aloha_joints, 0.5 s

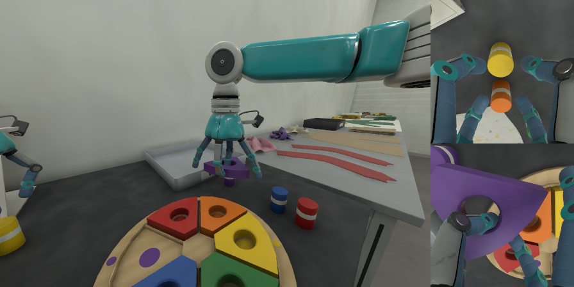R joints 85 28 -72 85 86 -90 -81, 473 -47 97, 0 0 -100, -90 44 0, 17, tips 0 -15 123, 76 0 122, 0 16 122, -76 0 122. L joints 84 83 -89 121 -86 72 21, 385 336 93, -1 -1 -100, 84 -54 -1, 52, tips 0 34 123, 31 0 123, 0 -31 122, -31 0 122. Torso joints 403. Base. Camera 170 -6 243, 96 -6 -27, -7 -100 0
[1.460, 1.449, -1.555, 2.119, -1.497, 1.257, 0.372, 0.41, 0.000, 0.034, 0.123, 0.031, 0.000, 0.123, 0.000, -0.031, 0.122, -0.031, 0.000, 0.122, 1.477, 0.490, -1.249, 1.480, 1.503, -1.568, -1.419, 0.14, 0.000, -0.015, 0.123, 0.076, 0.000, 0.122, 0.000, 0.016, 0.122, -0.076, 0.000, 0.122, 0.403, 0.000, 0.000, 0.000]

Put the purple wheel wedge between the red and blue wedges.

[1.443, 1.441, -1.561, 2.111, -1.514, 1.243, 0.371, 0.45, 0.000, 0.036, 0.123, 0.034, 0.000, 0.123, 0.000, -0.035, 0.123, -0.035, 0.000, 0.123, 1.494, 0.387, -1.243, 1.515, 1.489, -1.586, -0.971, 0.02, 0.000, -0.007, 0.118, 0.076, 0.000, 0.122, 0.000, 0.004, 0.116, -0.076, 0.000, 0.122, 0.403, 0.000, 0.000, 0.000]
